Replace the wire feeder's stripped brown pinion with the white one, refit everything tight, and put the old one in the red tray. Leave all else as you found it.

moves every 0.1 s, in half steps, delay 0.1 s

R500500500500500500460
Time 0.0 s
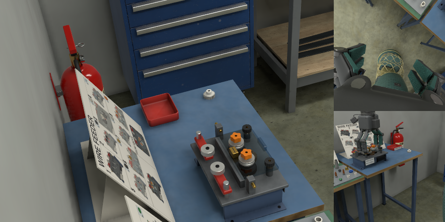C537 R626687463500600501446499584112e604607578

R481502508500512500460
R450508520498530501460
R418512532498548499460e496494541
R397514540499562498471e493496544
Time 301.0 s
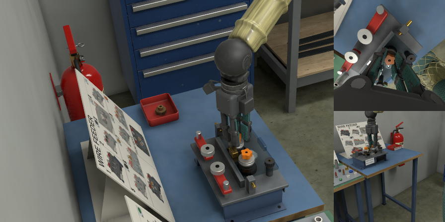C537 R521715502500600499583500556024e600609578

R500498500502556501500
hold
R500498500502502499500
Re495502504
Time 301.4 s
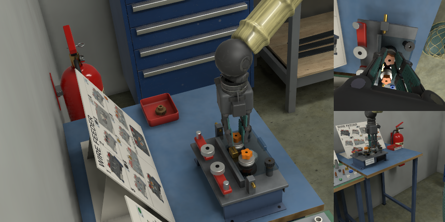C537 R521715502500600500599500513024e608608568

hold
R500498500500498500500
R500498500500480500512
R500498500500434500500
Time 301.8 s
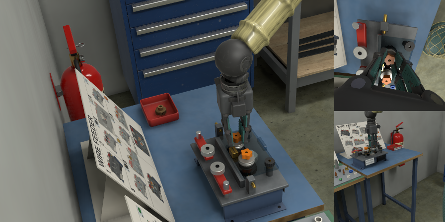C537 R521715502500600500599500512024e607608569

R501500502500396500500e447512566
R501502502500382500500
R500500500500380500500e437524574
R501498498500382500500
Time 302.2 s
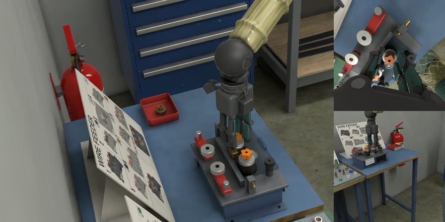C537 R521715502500600500571500571036e598610581

R500500500500382500500e439534567
R500502500500380500500
R500500500500380500500e442542557
R500500500500380500500
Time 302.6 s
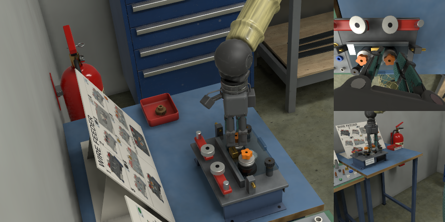C537 R521715502500600500489500599036e586617595

R500498500500382500500e448546547
R500500500500384500500
R502500499500386500500e454546535
R502500499500386500500
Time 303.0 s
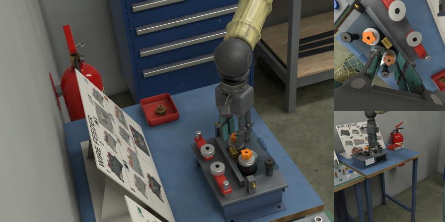C537 R521714502500600500416500554036e574626605

R500502500500386500500e460546527
R499500498500388500500
R501500498500388500500e465544521
R502500499500388500500
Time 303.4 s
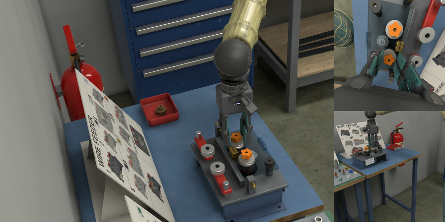C537 R521714502500600500404500473036e566636611

R500500500500390500500e469542516
R500500500500392500500
R502502499500392500500e476538511
R502500499500392500500
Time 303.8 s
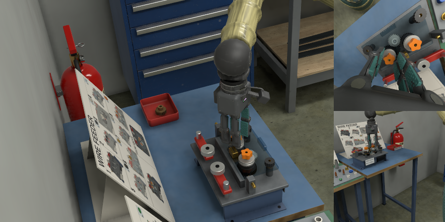C537 R521714502500600500455500410036e560644615

R502500499500390500500e478536509
R500500500500432500464
R500500500500518500500
R501498498500584500500e516474491
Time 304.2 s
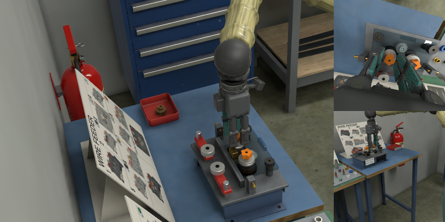C537 R521714502500600500524500403034e556651617

R502498499500606500500
R502498499500610500500e524464489
R502498499500610500500
R501498498500610500500e524462484
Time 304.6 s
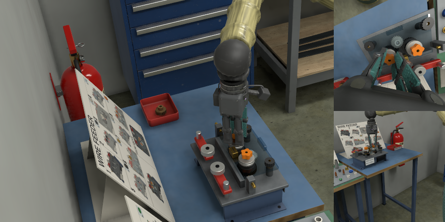C537 R521715502500600500456500410024e560645615

R501498498502612499500
R501498498500614500500e531458478
R501498498500614500500
R499498498500614500500e535456472
